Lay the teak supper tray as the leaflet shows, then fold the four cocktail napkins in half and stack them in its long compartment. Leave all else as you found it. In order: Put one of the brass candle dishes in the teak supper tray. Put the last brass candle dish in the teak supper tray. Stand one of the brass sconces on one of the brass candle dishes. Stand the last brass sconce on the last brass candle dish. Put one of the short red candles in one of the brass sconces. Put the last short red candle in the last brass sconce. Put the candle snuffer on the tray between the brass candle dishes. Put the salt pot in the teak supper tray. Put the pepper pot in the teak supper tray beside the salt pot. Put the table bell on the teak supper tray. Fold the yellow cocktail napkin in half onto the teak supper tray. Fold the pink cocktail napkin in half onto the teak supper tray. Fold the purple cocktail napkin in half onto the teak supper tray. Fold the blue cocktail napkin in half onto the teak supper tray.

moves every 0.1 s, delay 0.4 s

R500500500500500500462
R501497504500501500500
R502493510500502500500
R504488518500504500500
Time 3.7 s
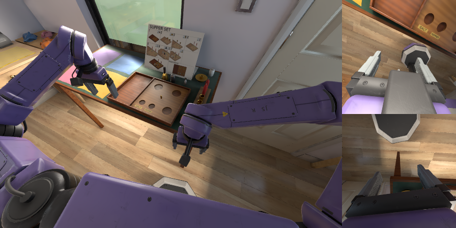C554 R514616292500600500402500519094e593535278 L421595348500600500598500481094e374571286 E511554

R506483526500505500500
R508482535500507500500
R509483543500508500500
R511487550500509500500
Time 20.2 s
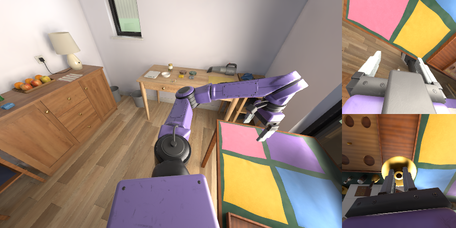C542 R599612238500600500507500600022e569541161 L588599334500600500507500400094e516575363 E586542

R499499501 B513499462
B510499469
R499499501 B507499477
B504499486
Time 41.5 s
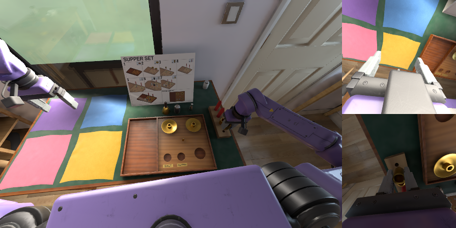C558 R569636317500600501400500501029e628583258 L388594318500600500599500514094e364570244 E492558

R437499506499498502500
R437500506500498502500
R437500506500497502500
R437500506
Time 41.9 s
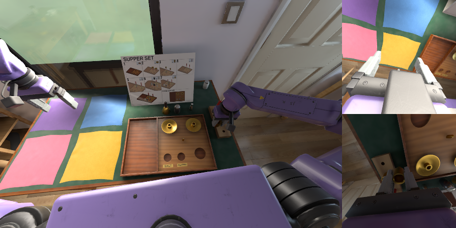C558 R554630318502600501400502499029e623558276 L388594318500600500599500514094e364570244 E492558

R437500507500497502500
R437500507
R438501507500498502500
R440501506500498501500
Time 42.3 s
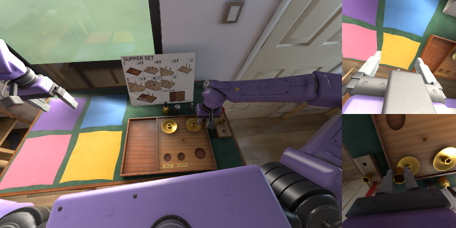C558 R535630320502600500400502497029e608546293 L388594318500600500599500514094e364570244 E492558

R443503506500498501500
R450507505
R458512504
R469515503
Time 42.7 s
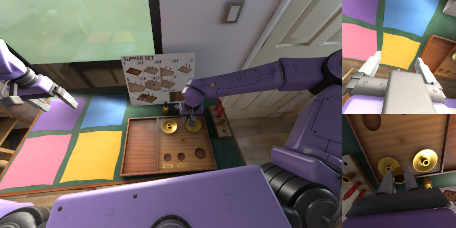C558 R517630322501600500400501495029e592542305 L388594318500600500599500514094e364570244 E492558

R478515502
R487511501
hold
R497503500
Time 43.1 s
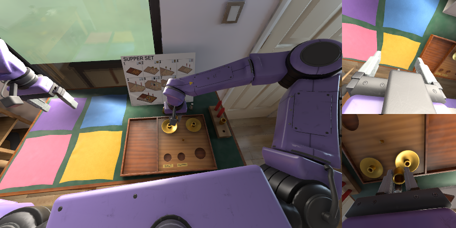C558 R501631324501600499400501493029e577543312 L388594318500600500599500514094e364570244 E492558

hold
hold
hold
R500503500
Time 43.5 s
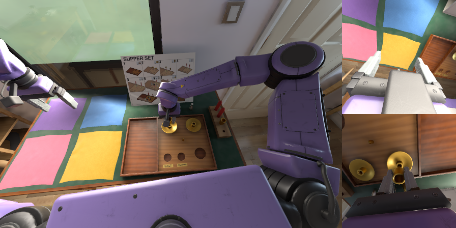C558 R495635324500600500400500493029e571546315 L388594318500600500599500514094e364570244 E492558

R500506500
R501509500
R501510501
R501510500
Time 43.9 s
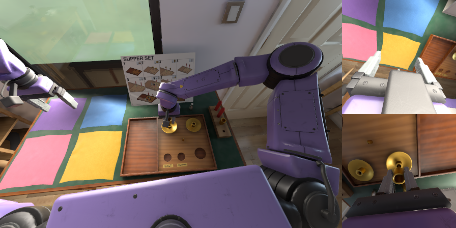C558 R495636324500600500400500493029e571546315 L388594318500600500599500514094e364570244 E492558

R500510500
R500511500
R500511500
R500511500
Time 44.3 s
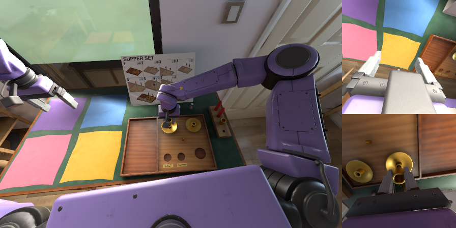C558 R495638324500600500400500493029e570547315 L388594318500600500599500514094e364570244 E492558

R500510500
hold
hold
hold
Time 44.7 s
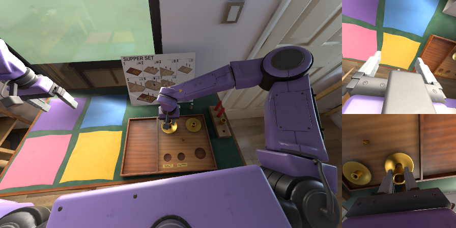C558 R495642325500600500400500493029e569549316 L388594318500600500599500514094e364570244 E492558

R500503500500499500500
hold
hold
R500501500
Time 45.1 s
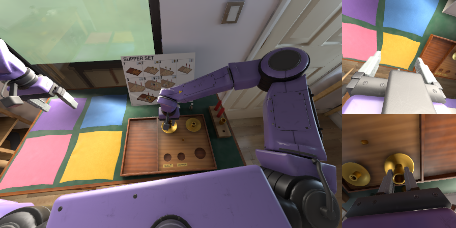C558 R495643325500600500400500493029e569550317 L388594318500600500599500514094e364570244 E492558

R500500500
R500498500
R500496500
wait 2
R500498499
hold
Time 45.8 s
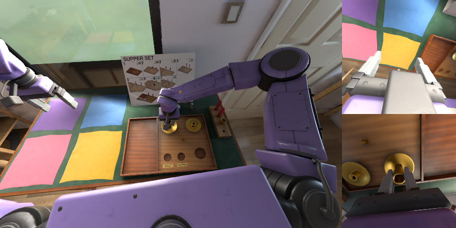C558 R495643325500600500400500492029e569550316 L388594318500600500599500514094e364570244 E492558

hold
R500501500
R500504500
R500506500
R500507500
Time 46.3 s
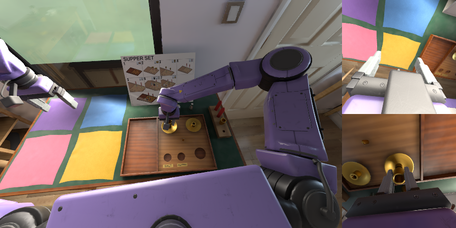C558 R495642324500600500400500492029e569549316 L388594318500600500599500514094e364570244 E492558

R500507500
R501509500
hold
hold
hold
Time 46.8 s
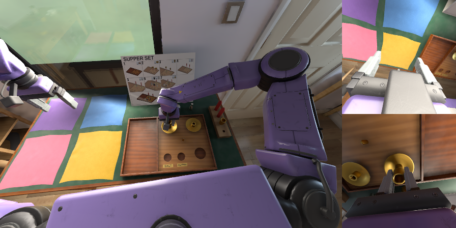C558 R495643325500600500400500492029e569550317 L388594318500600500599500514094e364570244 E492558

R501506500
R501502500
R501499500
R501497500
R501496500
